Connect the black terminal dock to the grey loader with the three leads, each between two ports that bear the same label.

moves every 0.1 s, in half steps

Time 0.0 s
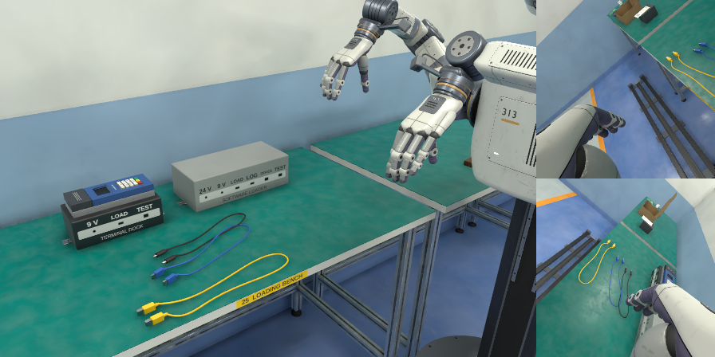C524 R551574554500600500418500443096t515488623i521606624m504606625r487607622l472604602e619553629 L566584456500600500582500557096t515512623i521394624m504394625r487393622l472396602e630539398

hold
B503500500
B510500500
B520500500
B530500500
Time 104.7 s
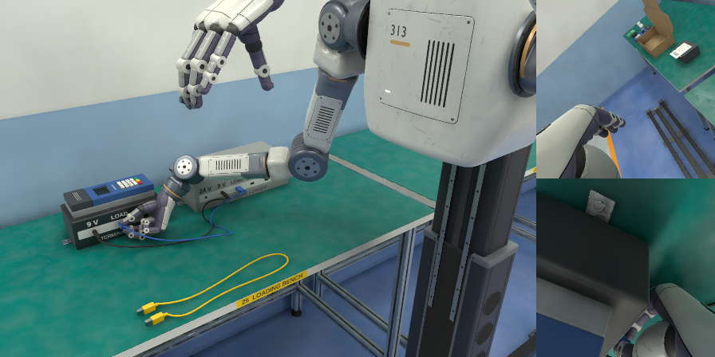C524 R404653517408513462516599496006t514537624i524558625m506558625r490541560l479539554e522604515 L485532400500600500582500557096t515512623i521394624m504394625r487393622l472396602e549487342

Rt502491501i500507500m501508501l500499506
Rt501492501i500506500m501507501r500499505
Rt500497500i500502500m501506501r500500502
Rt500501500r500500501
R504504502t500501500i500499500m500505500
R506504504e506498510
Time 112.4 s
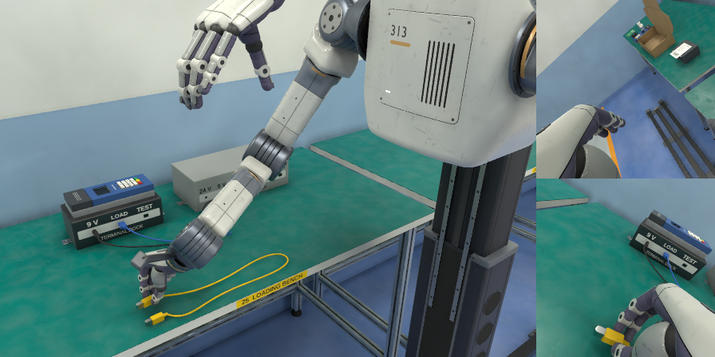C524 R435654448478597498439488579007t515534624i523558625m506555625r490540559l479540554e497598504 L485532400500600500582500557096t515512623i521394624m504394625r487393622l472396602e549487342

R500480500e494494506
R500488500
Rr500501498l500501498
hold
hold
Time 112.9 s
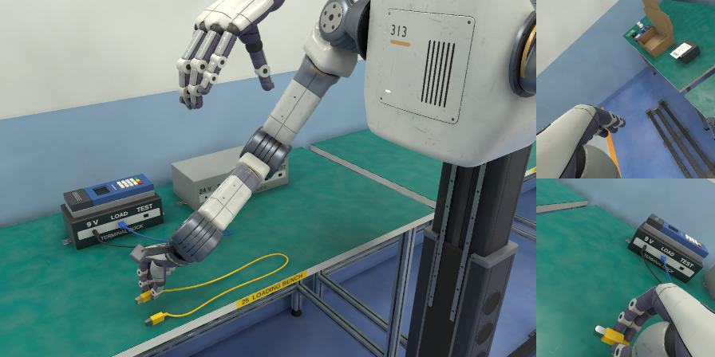C524 R435651448478597498439488579007t515534624i523558625m506555625r490542556l478542551e496597504 L485532400500600500582500557096t515512623i521394624m504394625r487393622l472396602e549487342

R504496514496502500500t502513496i499493498m500494498r499501500
R509492530490506500500t502515495i499492497m500493497
R518486556482514500500
R526482575476518501500t501515495m499493497
R531476591472522503500
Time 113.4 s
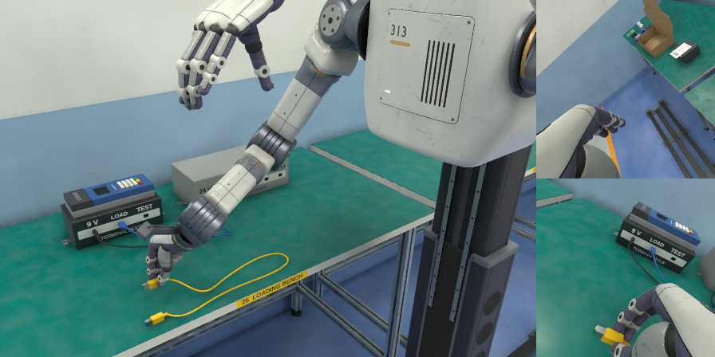C524 R439649458477597488446497584006t515535624i524557625m507555625r490543556l478542551e500596516 L485532400500600500582500557096t515512623i521394624m504394625r487393622l472396602e549487342

R533474597470524503500e545472609
R535474601468526503500e549460613
R533476599468524501500
R535478597468524501500
R539480597468524501500
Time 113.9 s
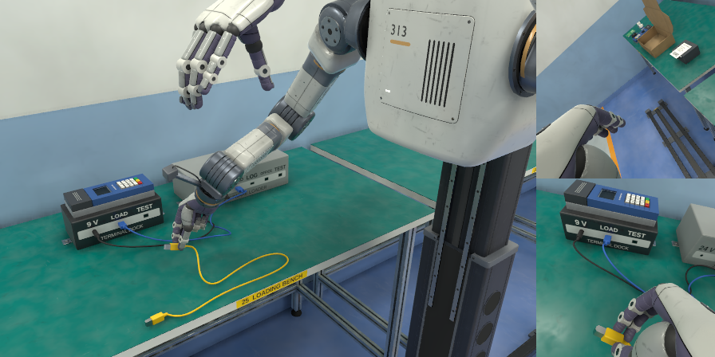C524 R447642483470590468465521591006t515535624i524557625m506555625r490543556l478542551e514586544 L485532400500600500582500557096t515512623i521394624m504394625r487393622l472396602e549487342

R545486593470524503500
R551492591470526503500e612452567
R557498590468526501500e643470540
R563502590468526501500t502516494i499491497m499492496e668486509
R563502592470524503500e676492483
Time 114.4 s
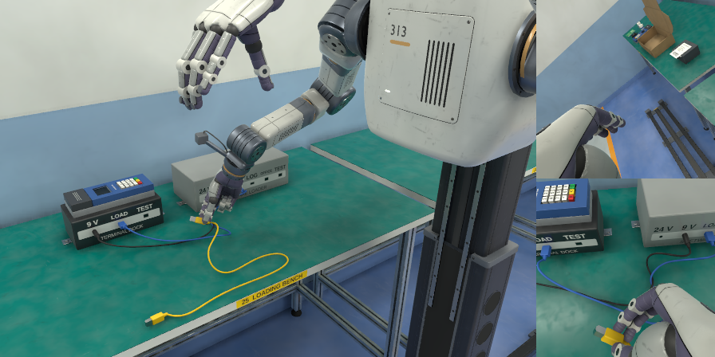C524 R458640503461579452483545588006t515535624i524557625m506555625r490543556l478542551e545575558 L485532400500600500583500557096t515512623i521394624m504394625r487393622l472396602e549487342

R565502592470526503500t502518494i498490497e661484472
R563502590470526503500t502520492m500491495e639478462
R563504590468526503500t502518494m500492496e625478453
R561506590468524503500t502516495i498491497r500501499e607480449
R562506588468524503500t502515495i498492497m499493497e579464470
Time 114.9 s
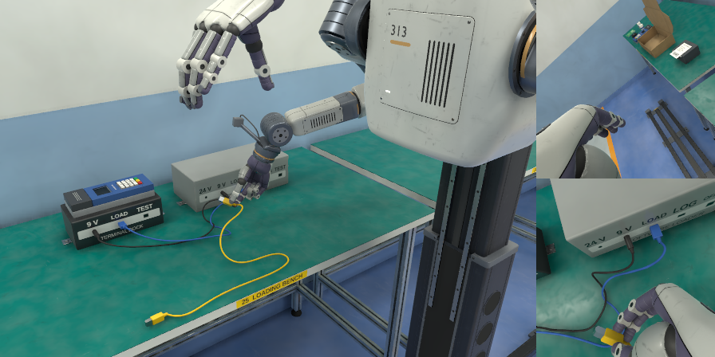C524 R474640526448563443500567574006t515535624i524557626m507555625r490543556l478542551e580570549 L485532400500600500582500557096t515512623i521394624m504394625r487393622l472396602e549487342

R562504586468526503500t502516495
R562504584468526501500e542444505
R562506580468526501500e540468487
R566508574468526503500e539490469
R570512564468524503500e535500465
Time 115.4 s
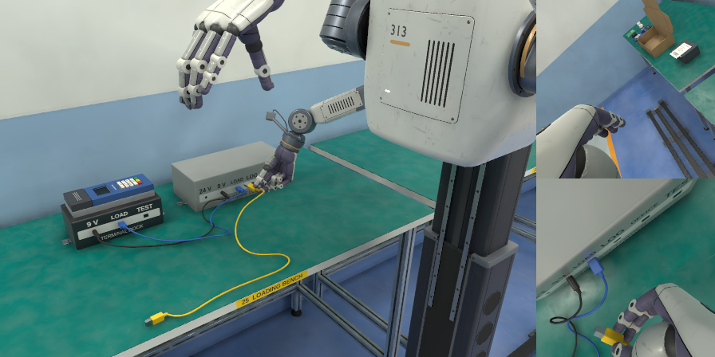C524 R489640547433546441513585551006t515535624i523557626m506555625r490543556l478542550e592561545 L485532400500600500583500557096t515512623i521394624m504394625r487393622l472396602e549487342

R572514558468524503500e527504467
R572514554468524503500e519510471
R572516554466524503500e513514474
R572518554466524501500e505518480
R569516552468524501500
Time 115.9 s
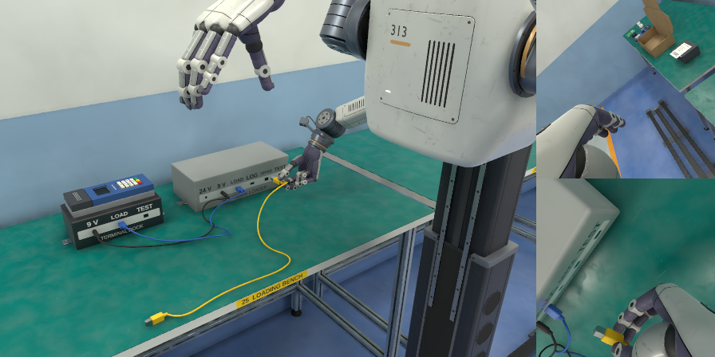C524 R508643563420527446519596521006t515535624i523557626m506555625r490543556l478542550e597563538 L485532400500600500582500557096t515512623i521394624m504394625r487393622l472396602e549487342

R565514550470524503500
R559512546474522503500
R547510535480516501500
R531508523486510500500
R514504512
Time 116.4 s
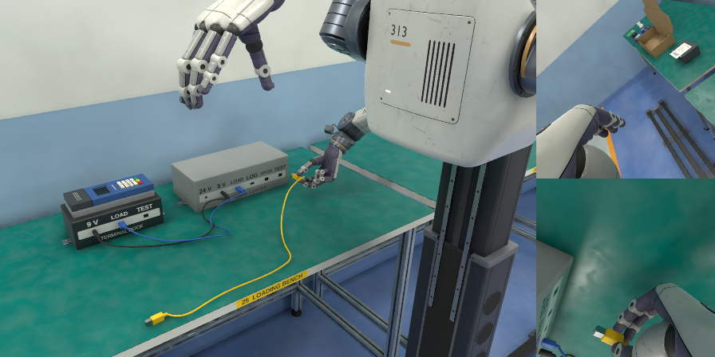C524 R523646575411514457519598494006t515535624i523557626m506555625r490543556l478542550e595567537 L485532400500600500582500557096t515512623i521394624m504394625r487393622l472396602e549487342

hold
hold
hold
R490506512500500498500
R481514527500498498500
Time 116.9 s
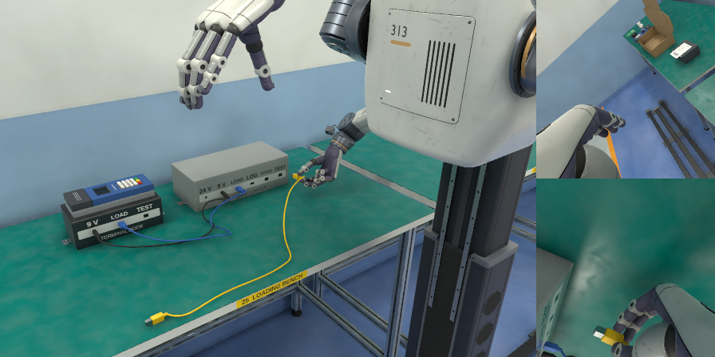C524 R522647577411514458519598493006t515535624i523557626m506555625r490543556l478542550e594567538 L485532400500600500582500557096t515512623i521394624m504394625r487393622l472396602e549487342

R471520541502498496500
R465522549502498496500
R469522543502498496500
R477518533
R487512520
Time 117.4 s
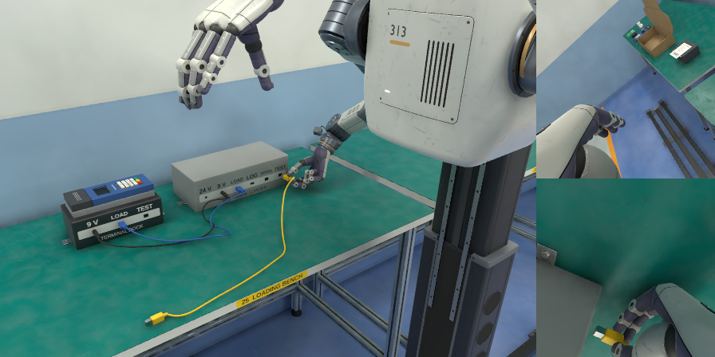C524 R515652587412517456522597494006t515535624i523557626m506555625r490543556l478542550e582571546 L485532400500600500582500557096t515512623i521394624m504394625r487393622l472396602e549487342

R490506512
R494502508
R496500506
R496500506
R496500506
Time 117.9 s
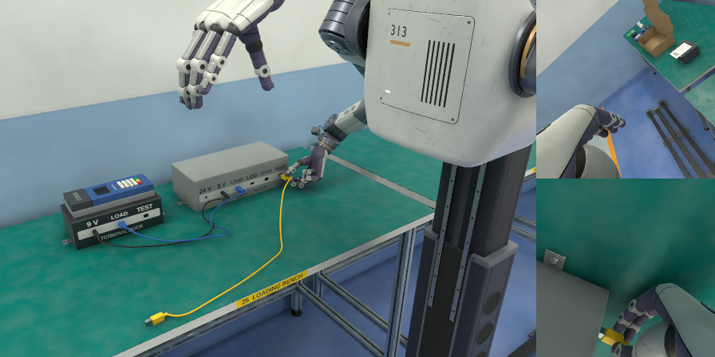C524 R514653589412517456522597494006t515535624i523557626m506555625r490543556l478542550e579572548 L485532400500600500582500557096t515512623i521394624m504394625r487393622l472396602e549487342

R496500506
R496500506
R496500506
R494500508t502518494i499490497m499491496
R494500508t503520492i498489496m499490495
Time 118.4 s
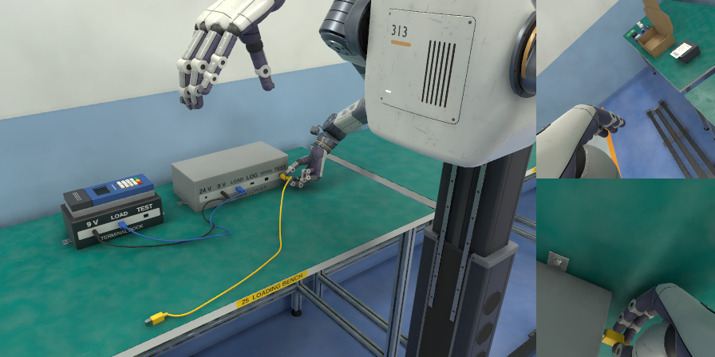C524 R513653590412517456522597494006t514535624i523557626m506555625r490543556l478542550e577572549 L485532400500600500582500557096t515512623i521394624m504394625r487393622l472396602e549487342

Rt503522492i498488496m499489495
hold
hold
R494500506502500504500t505533485i497483492m499484491r500500501l500500501
R492502508504500506500t507542477i495478489m499479488
R490502510506500506500t507542476i495477489m498479487
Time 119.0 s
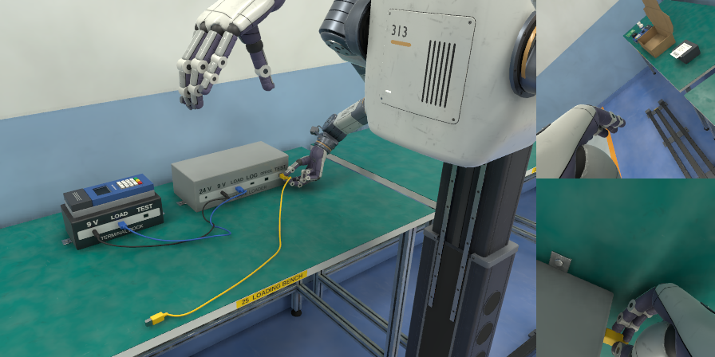C524 R513653590412516456520598495005t515536624i526556626m508554625r490543556l478542551e576573549 L485532400500600500582500557096t515512623i521394624m504394625r487393622l472396602e549487342

R490498512504502506500t506543475m496479487r500500499
R488496514m497478487
R486496516
R485496520
R483494522
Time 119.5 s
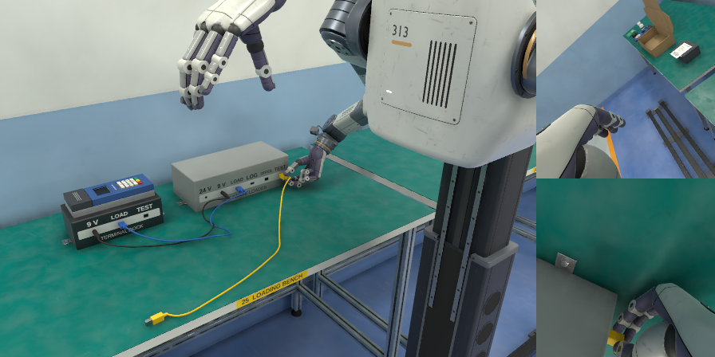C524 R512653592412515456519598497004t514537624i524557626m507555626r490543556l478542551e574574549 L486532400500600500582500557096t515512623i521394624m504394625r487393622l472396602e549487342

R485496520
R485494520
R483494520
Ri495475488
hold
hold
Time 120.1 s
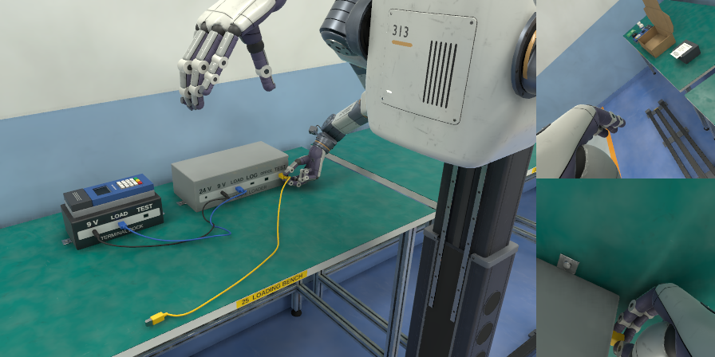C524 R512653592412515455519598496004t513537624i524557626m506555626r490543556l478542551e573574550 L486532399500600500582500557096t515512623i521394624m504394625r487393622l472396602e549487342

hold
R486494516
R488496512
R492498506
R496498502
R500498498
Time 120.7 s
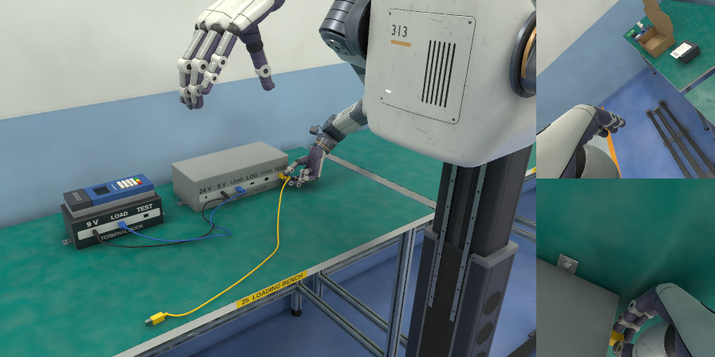C524 R512653592411515456518598497004t514537624i524557626m507555626r490543556l478542551e575574549 L485532400500600500582500557096t515512623i521394624m504394625r487393622l472396602e549487342

R502500494
hold
hold
hold
Rt506539479i495478490m497480489r500500501
Rt503522491i498489495m498492495r500499502l501500501
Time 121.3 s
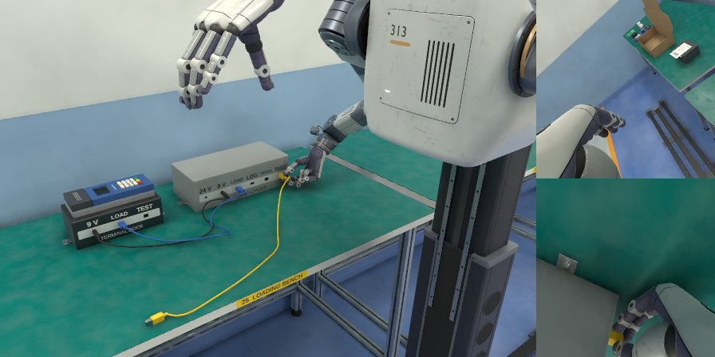C524 R512653591411515457518598497004t514537624i525557626m507554625r490543556l478542551e576574548 L485532400500600500582500557096t515512623i521394624m504394625r487393622l472396602e549487342

Rt501500499i499503499m499505499r500499505l501499504
Rt500493500i499508499m500510499r500498505l501498505
Rt500491500i500508499m500510500r500499504
Rt500491501i499506500m500509501
Rt500497500i499502500m500509501r500500502l500500502
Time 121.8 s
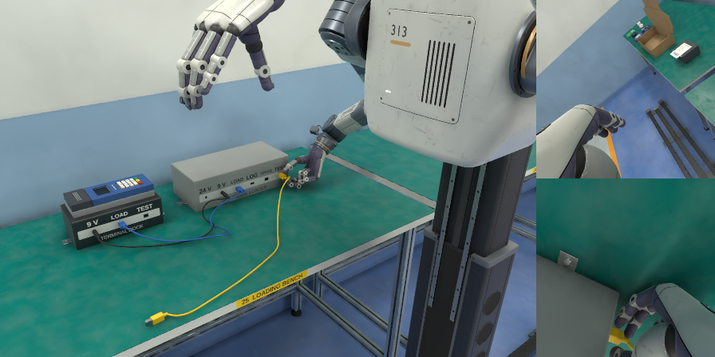C524 R512652591411515457518598497020t515528624i525566625m506561624r490541562l478540556e576574548 L485532400500600500582500557096t515512623i521394624m504394625r487393622l472396602e549487342

Rm500509501r500500502
R506506500i500499500r500500502l500500502
R510506502t500501500m500509502r500500502
R516504504m500509502
R522502507m500510502r500499501l501500501
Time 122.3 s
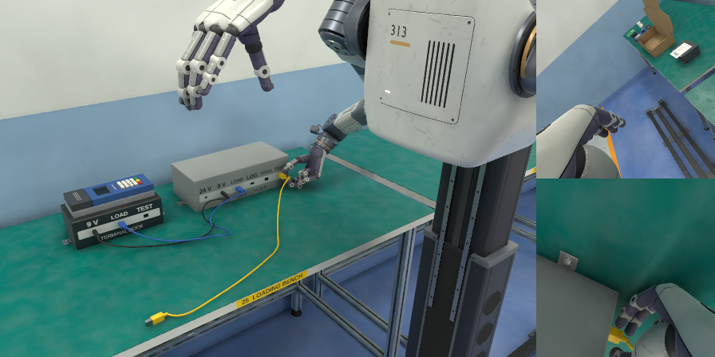C524 R512652591411515456518598497021t515528624i524565625m506564625r490541565l478540559e576573549 L485532400500600500582500557096t515512623i521394624m504394625r487393622l472396602e549487342

R528496511502500496500r500499501
R530484513504500492500m500508501l501499501
R528468511506500486500m500505501
R520450505509500478500m500497500
R508442492515498474500t500499500i500501500m500495499e558434500
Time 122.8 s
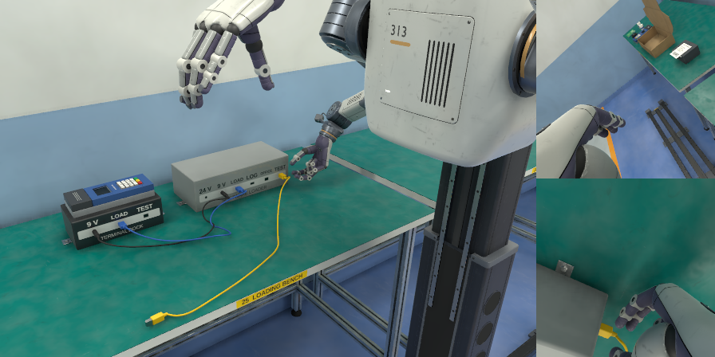C524 R519645594414528458530595502024t515529624i524565625m506570626r490540566l479539560e584566549 L485532400500600500583500557096t515512623i521394624m504394625r487393622l472396602e549487342

R495444474519494473500m500495499e556454484
R481456455521488481500e547482469
R466472435524482487500e539498463
R456486415526476493500e531516455
R449494405526474499500e522542443
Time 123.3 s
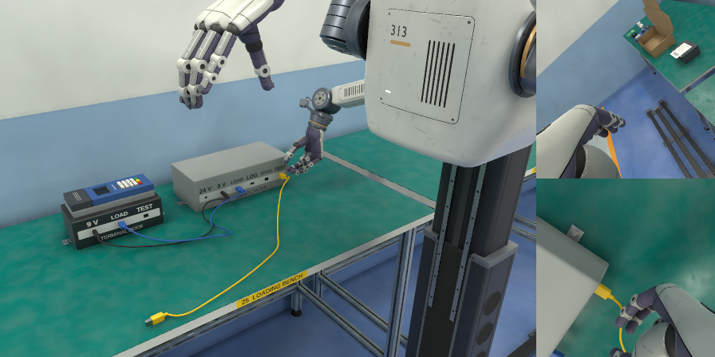C524 R512638578425549455540587527024t515528624i524566625m506567625r490540566l479539560e595560542 L485532400500600500582500557096t515512623i521394624m504394625r487393622l472396602e549487342

R447496399526474501500e514548442
R445498399526472499500e509526466
R445498399526472499500e506506488
R447498399526472499500
R449498399526472499500
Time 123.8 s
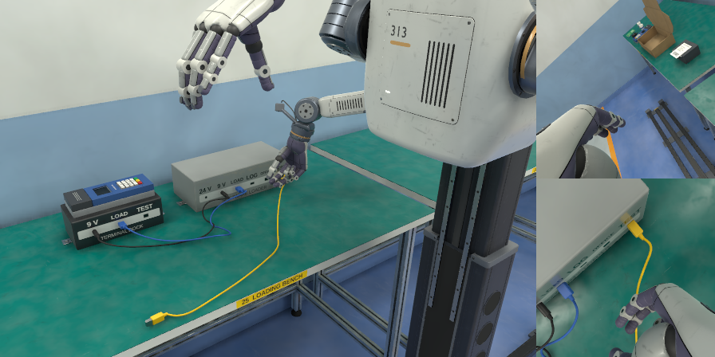C524 R499637552437560451530577556024t515528624i524566625m506567625r490540566l479539560e598567534 L485532400500600500582500557096t515512623i521394624m504394625r487393622l472396602e549487342

R449498399526472499500
R447498397526472499500
R445498397526474499500
R447498401526474499500
R447498401528472499500
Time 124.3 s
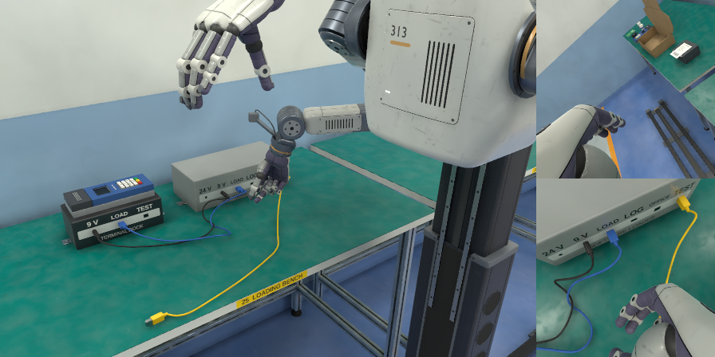C524 R486637526449572453515561577024t515528624i524566625m506567625r490540566l479539560e591578529 L485532400500600500582500557096t515512623i521394624m504394625r487393622l472396602e549487342

R447498399528472497500e438548508
R445496397526474499500e415534542
R447498399526474499500e396528557
R449498401526472499500e391542527
R449498401526472499500e399560479
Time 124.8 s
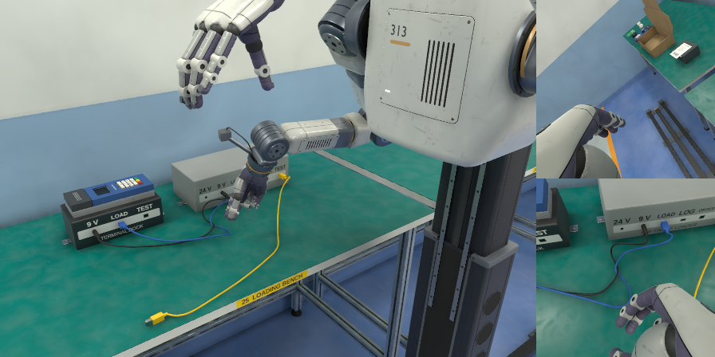C524 R473637500460583461494541591024t515528624i524566625m506567625r490540566l479539560e569589536 L485532400500600500582500557096t515512623i521394624m504394625r487393622l472396602e549487342

R449498397526472499500e403566449
R449498395526472497500e398558443
R449498397526472497500e396546443
R449504401526474499500e400536441
R451512405526474499500e408528438
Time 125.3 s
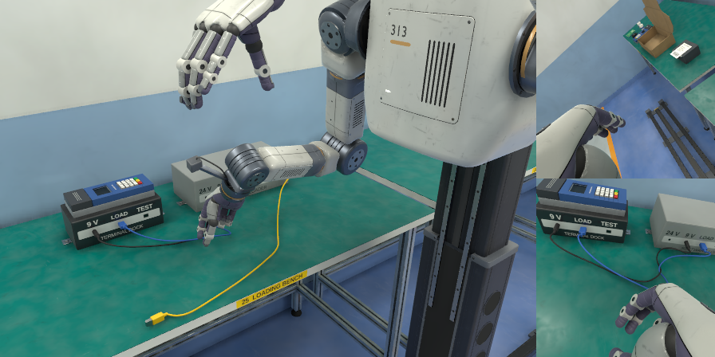C524 R460638474469591473473518594024t515528624i524566625m506567625r490540566l479539560e543603522 L485532400500600500582500557096t515512623i521394624m504394625r487393622l472396602e549487342

R456520411526472499500e418522440
R460528415526472499500e428514442
R460532415526472499500e432510440
R460534417526472499500e436504436
R464534423524474499500e444502438
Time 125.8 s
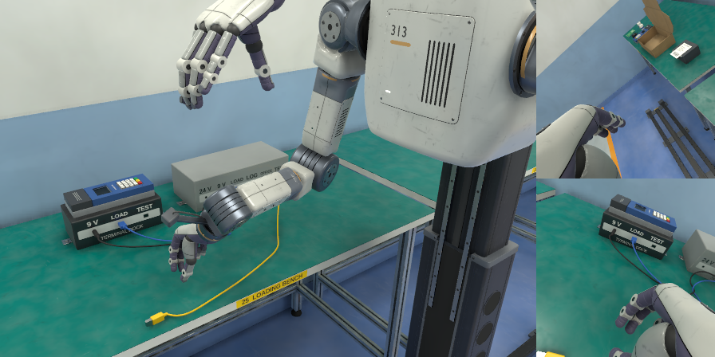C524 R450645453475596489450497587024t515528624i524566625m506567625r490540566l479539560e524607506 L485532400500600500582500557096t515512623i521394624m504394625r487393622l472396602e549487342

R466532427524476499500
R472526439520480497500
R479518457514486500500
R489510476506490500500
R496504490
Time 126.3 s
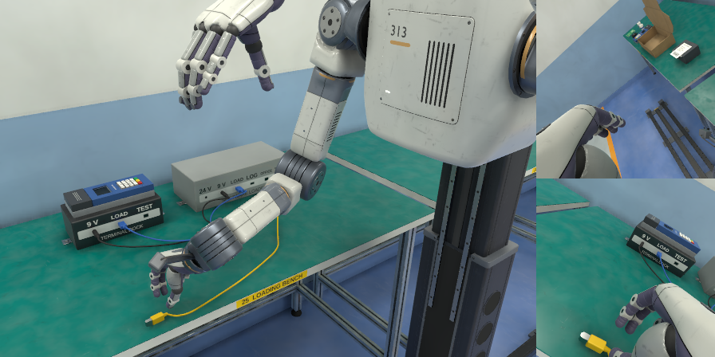C524 R444650442477597499439486578024t515528624i524566625m506567625r490540566l479539560e515606494 L485532400500600500582500557096t515512623i521394624m504394625r487393622l472396602e549487342

hold
hold
hold
R494512496
R488526492500500498500
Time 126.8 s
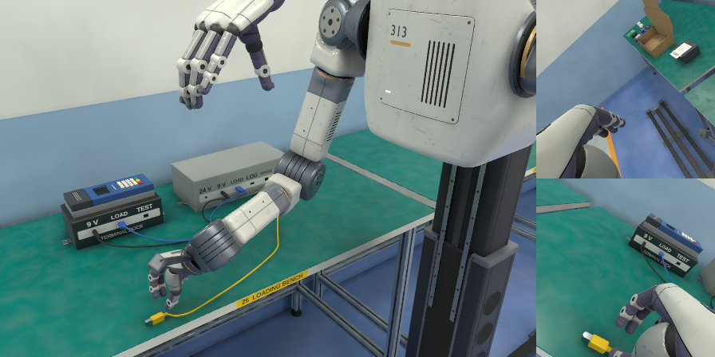C524 R443652441477597498438486578024t515528624i524566625m506567625r490540566l479539560e515606493 L485532400500600500582500557096t515512623i521394624m504394625r487393622l472396602e549487342

R488536492498498498500
R490538494
R496532498
R498518498
R500508500
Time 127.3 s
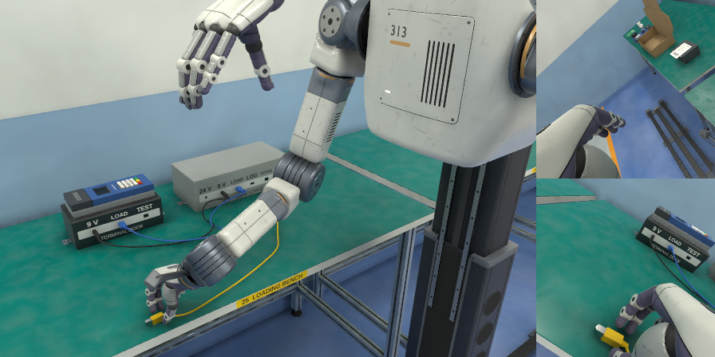C524 R442659440477597497438488577024t515528624i524566625m506567625r490540566l479539560e515606491 L485532400500600500582500557096t515512623i521394624m504394625r487393622l472396602e549487342

hold
hold
Rt500504500i500496500m500495500
hold
Rt500504500i500496500m500495500
Rt500503500i500496500m500495500
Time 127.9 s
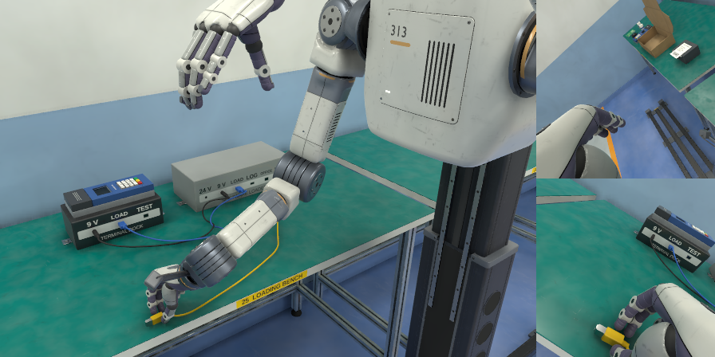C524 R442659440477597497438488577016t515531624i524562625m506562625r490540566l479539560e515606491 L485532400500600500582500557096t515512623i521394624m504394625r487393622l472396602e549487342

Rt500503500i500496500m500495500
Rt500503500i500495500m500495500
Rt500504500i500495500m500495500
Rt500499500i499500500m500495500
Rt500501499i499498499m500499499
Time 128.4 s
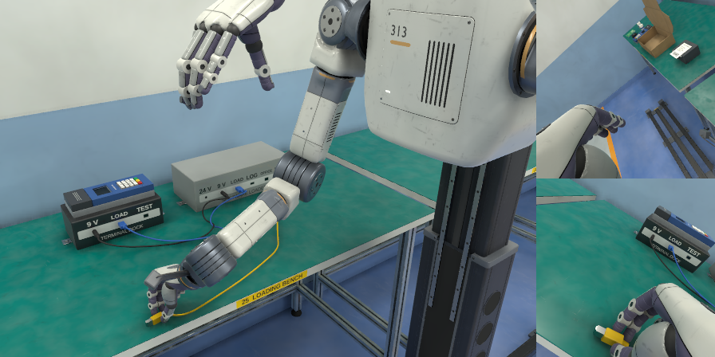C524 R442659441477597497438488577009t515533625i524559626m506555626r490540566l479539560e515606491 L485532400500600500582500557096t515512623i521394624m504394625r487393622l472396602e549487342

Rt500507498i499496499m500498498r500500499l500500499
Rt501513496i499494498m500497497r500500497l500500497
Rt501511497l501500497
Rr500500497
R500498500m499496498r500500497l501501497
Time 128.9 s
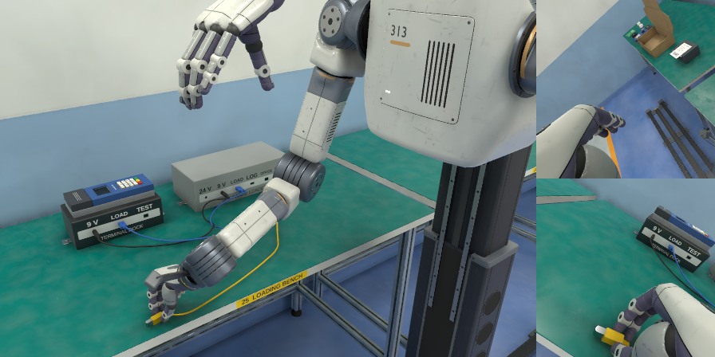C524 R442659440477597497438488577007t515534624i524558625m507556625r490540563l479539557e515606491 L485532400500600500582500557096t515512623i521394624m504394625r487393622l472396602e549487342

R500494500
R500488500r500500497l500500498
R500482500t501510497m500495498r500500497l500500498
R500474500l500500498e492496506
R500468500i499494498r500501498l500501498
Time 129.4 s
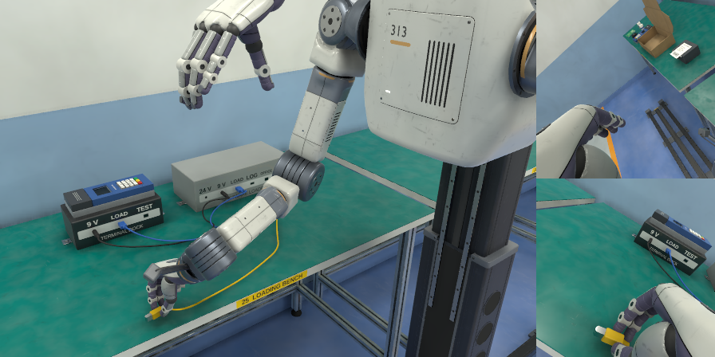C524 R442655440477597497438488577007t515534624i524558625m506555625r490540558l479540553e514606492 L485532400500600500582500557096t515512623i521394624m504394625r487393622l472396602e549487342

R500472500t501511497r500501498
R500480500l500501499
Rr499501499l500501499
Rt501512497
hold
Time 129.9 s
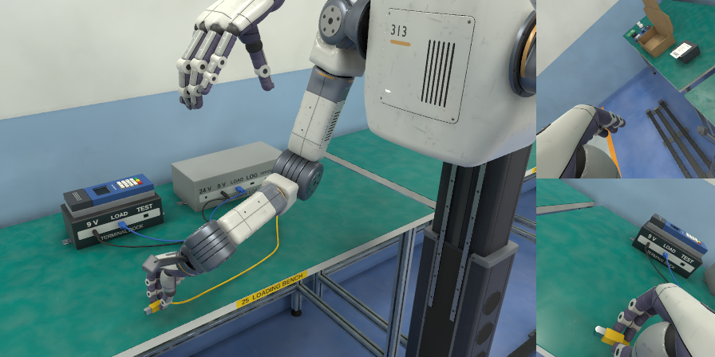C524 R442651440477597497438488577007t515535624i524558625m506555625r490541557l478541551e514605492 L485532400500600500582500557096t515512623i521394624m504394625r487393622l472396602e549487342

Rt501512496i499493498m500494498r500502499l500501499
Rt502513496
R500498504498502500500t502519493i498490497m499491496
R498494510494504500500t502521492i498488496m499489495
R495490520486510500500t502522492
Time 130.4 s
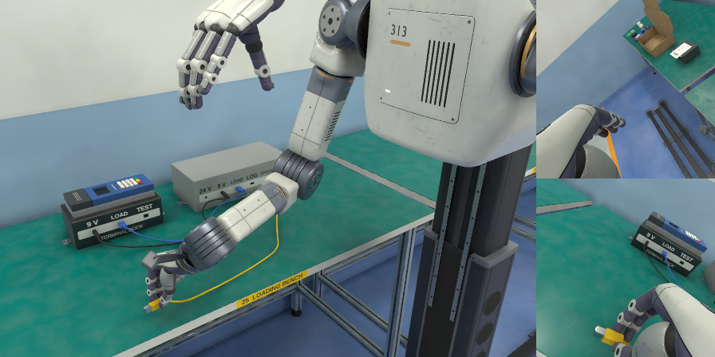C524 R441651442477597495439490579006t515535624i524557626m507555625r490543556l478542551e514606493 L485532400500600500582500557096t515512623i521394624m504394625r487393622l472396602e549487342

R493484530478516501500
R493482538474522501500
R491478544470524501500i497488496m498489495
R489478544468524503500
R489476546468526503500
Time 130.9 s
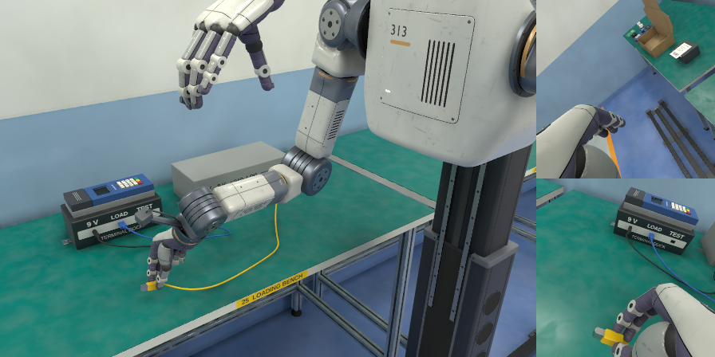C524 R439645451473593475456511589006t514535624i525556626m507555626r490543556l478542551e519606500 L485532400500600500582500557096t515512623i521394624m504394625r487393622l472396602e549487342

R489478546468526501500e521502529
R489478544468526501500e521500527
R491480544470524503500t503523491i497488495m499488494
R491482546468526503500
R493490546468524501500
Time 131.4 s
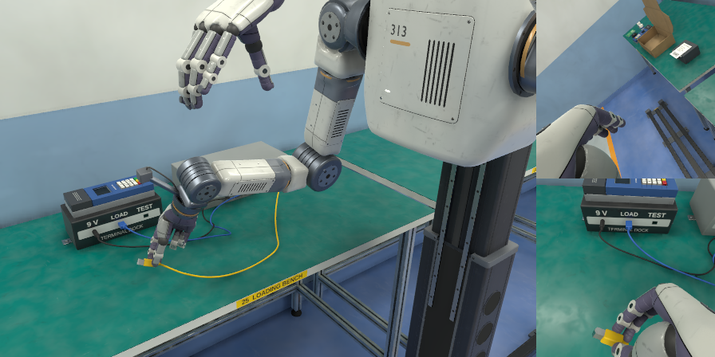C524 R436640462464583457476536590005t514535624i524556626m507554626r490543556l478542551e525607506 L485532400500600500582500557096t515512623i521394624m504394625r487393622l472396602e549487342

R493494548468524501500
R493500550468526501500
R493502552468526503500
R493504550468526503500e527496527
R493502550468524503500e517490546
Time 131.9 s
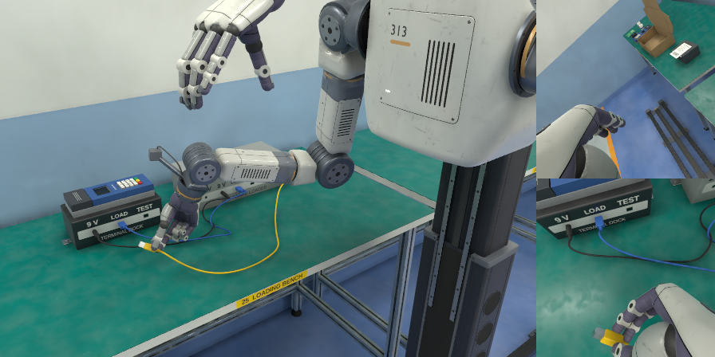C524 R434639474451568445495561579005t514535624i524556626m507554626r490543556l478542551e534607511 L485532400500600500582500557096t515512623i521394624m504394625r487393622l472396602e549487342

R493502550468524501500e519492535
R493504550468526501500e524496515
R495504550468526501500
R495502548468524503500e524498509
R495504548468524503500e519492527
